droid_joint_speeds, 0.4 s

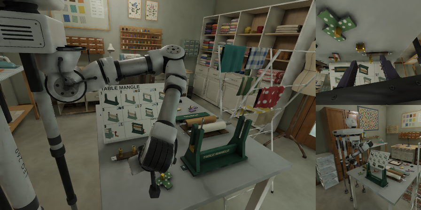R joints -5 104 116 131 76 99 -40, 455 -126 95, 4 68 -74, -98 -11 -15, 52. Torso joints 684. Base. Camera 341 -529 500, 34 86 -39, 94 -34 6

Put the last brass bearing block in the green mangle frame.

[-0.22, -0.05, 0.21, -0.13, 0.14, 0.02, 0.57, 0.53, 0.000, 0.000, 0.000, 0.000]
